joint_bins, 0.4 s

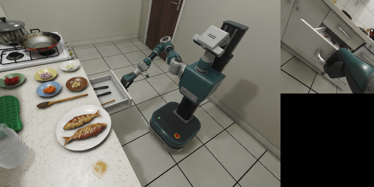R joints 87 128 -114 138 -148 21 -134, 328 -388 16, 33 -1 -94, 94 -4 33, 0, tips 17 46 122, 17 58 126, 5 50 125, -13 54 122, -27 61 109. Torso joints 264. Camera 809 250 783, -51 -49 -71, -77 62 12

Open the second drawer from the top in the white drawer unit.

127 129 129 129 128 127 128 61 127 115 130 129 140 127 128 143 129 128 142 128 128 136 128 128
